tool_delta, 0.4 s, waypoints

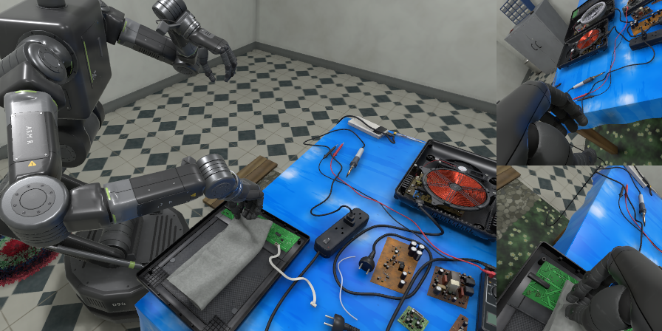R -22 625 575, -3 100 -3, 63 4 78, 0, tips 15 37 126, 21 51 126, 4 50 126, -12 47 122, -27 49 109. L -84 387 888, 16 99 -5, -96 17 24, 28, tips 15 -25 124, 21 -68 125, 4 -68 125, -12 -69 122, -28 -71 109. Camera 667, 0 63 78, 100 0 0

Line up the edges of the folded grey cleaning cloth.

R500503485t502521492i499488495m500493496r500500500l500501500 L500500500t500500500m500499500r500500500l500500501
